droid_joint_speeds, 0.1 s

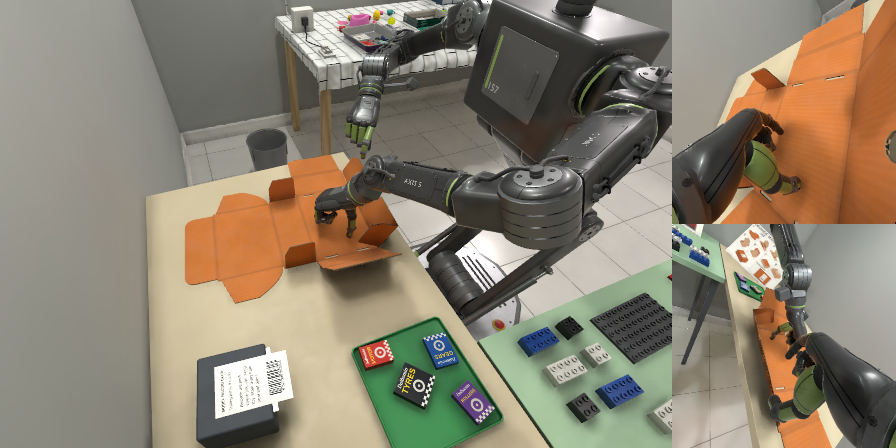R joints 10 62 -25 135 68 -46 -8, 356 -141 881, 17 27 -95, 52 79 32, 41, tips 15 8 117, 15 85 118, 6 44 74, -10 40 66, -21 39 60. L joints 85 25 -112 97 49 -39 45, 495 6 796, 9 7 -99, -66 75 -1, 49, tips 12 -2 124, 15 -89 124, 6 -44 75, -10 -40 66, -21 -39 60. Torso joints 380. Base. Camera 683 554 1415, -23 -65 -73, -94 33 1

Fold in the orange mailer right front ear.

[0.07, -0.35, -0.35, -0.64, 0.03, 0.19, -0.59, 0.57, 0.000, 0.000, 0.000, 0.000, 0.000, 0.000, 0.000, 0.000, 0.000, 0.000, 0.000, 0.000, 0.000, 0.000, 0.000, 0.00, 0.00, 0.00, 0.00, 0.00, 0.00, 0.00, 0.64, 0.000, 0.000, 0.000, 0.009, -0.003, 0.007, 0.000, 0.000, 0.000, 0.000, 0.000, 0.000, 0.000, 0.000, 0.000, 0.000, 0.000, 0.000, 0.00]
